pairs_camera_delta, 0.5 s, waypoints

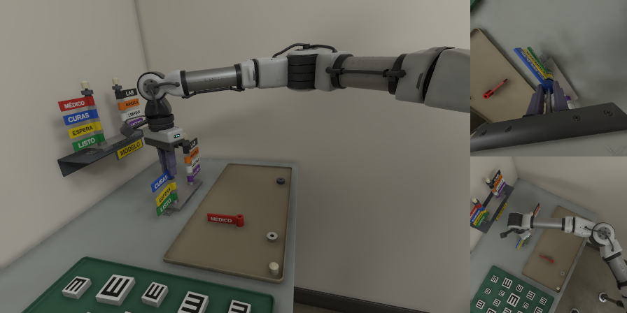R -182 37 631, 5 92 38, -80 -19 57, 18. Camera 381, -5 -92 -38

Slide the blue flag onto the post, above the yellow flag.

position x=-1 y=+6 z=+1 rotation rx=-0.2 ry=+0.0 rz=+0.0 grip=-17
